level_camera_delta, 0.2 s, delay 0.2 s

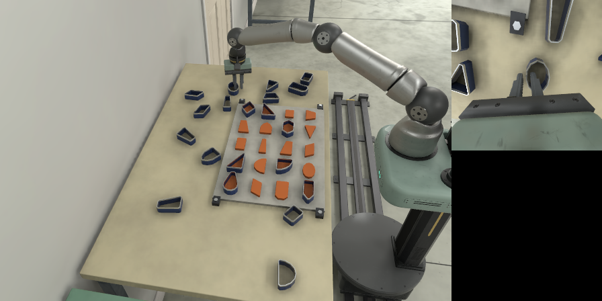R 11 890 1332, 0 100 0, -100 0 -6, 15. Base. Camera 915, -3 69 72, 100 5 0

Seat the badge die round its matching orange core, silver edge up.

R500500500500500500485
